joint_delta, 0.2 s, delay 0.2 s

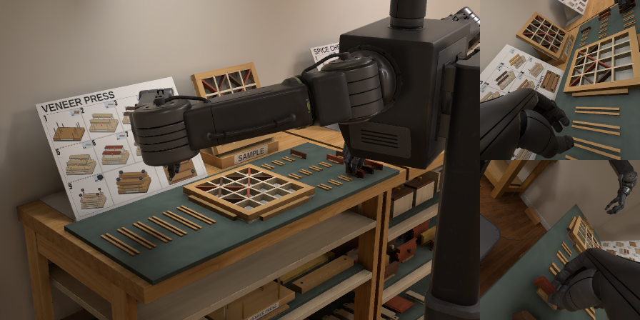R joints 62 96 -113 98 158 -39 -134, 294 -433 31, 20 5 -98, 26 96 10, 3, tips 12 31 105, 18 47 105, 3 46 104, -8 33 56, -18 33 51. L joints 77 48 -89 103 84 -47 -7, 519 108 164, 0 0 -100, -49 87 0, 13, tips 13 -27 105, 20 -52 106, 5 -52 105, -8 -34 56, -18 -33 50. Torso joints 830. Base. Camera -320 1216 705, 48 -80 -35, -86 -51 0

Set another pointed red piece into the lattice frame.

R501519524522464490538497t500508498i500498499m500497498r500500500l500500500 L500500500500500500500501t500500500i500500500m500500500r500500500l500500500 B500500500
